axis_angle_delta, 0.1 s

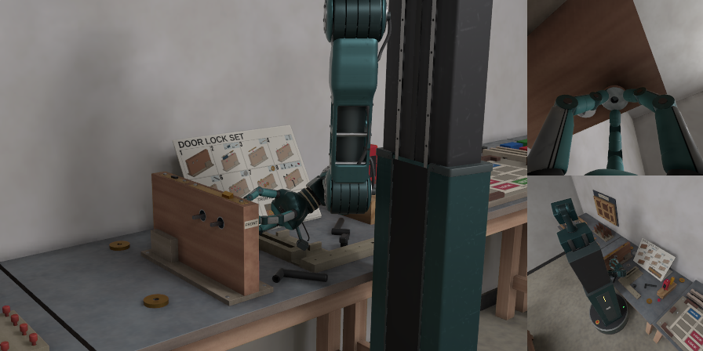R 172 -255 154, 98 18 1, -10 49 87, 29, tips 0 -20 152, 20 12 152, -22 13 152. Base. Camera 798 1041 592, -44 -87 -23, -89 45 0

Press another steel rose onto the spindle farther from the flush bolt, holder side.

position: 1.0 0.2 0.0; rotation: -0.69 -0.40 -0.61 0.1; gripper: 1.5; thumb: 0.0 1.0 -0.4; index: -1.4 -0.8 -0.7; middle: 1.6 -0.9 -0.7
base: 0.0 0.0 0.0
